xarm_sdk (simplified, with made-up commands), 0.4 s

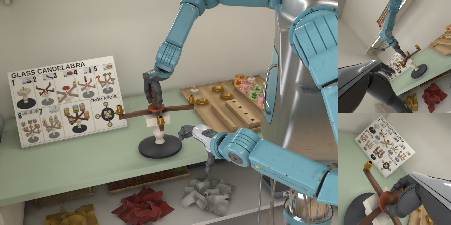R 509 -184 186, 0 0 -100, 63 -77 0, 35, tips 15 22 124, 23 72 126, 6 72 126. L 325 114 173, 39 -37 -84, -62 57 -54, 96, tips 15 12 123, 21 -106 124, 4 -106 125. Base. Camera 171 1050 763, 21 -87 -44, -98 -19 -8
right.set_servo_cartesian([509.5, -184.1, 186.4, 179.8, 0.2, 39.3])
right.set_gripper_position(309)
right.move_thumb(15.0, 21.7, 124.4)
right.move_index(23.4, 71.6, 125.7)
right.move_middle(6.1, 71.6, 125.6)
left.set_servo_cartesian([324.7, 113.6, 172.9, -147.4, -0.1, -133.1])
left.set_gripper_position(850)
left.move_thumb(15.1, 12.0, 123.1)
left.move_index(21.2, -105.7, 124.2)
left.move_middle(4.1, -106.2, 125.3)
base.move(0.0, 0.0, 0.0)

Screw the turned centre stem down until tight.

right.set_servo_cartesian([509.0, -183.9, 186.4, 180.3, 0.4, 90.2])
right.set_gripper_position(246)
right.move_thumb(15.0, 25.7, 124.4)
right.move_index(23.4, 66.6, 125.7)
right.move_middle(6.1, 67.1, 125.6)
left.set_servo_cartesian([324.9, 113.5, 173.3, -147.4, -0.1, -133.1])
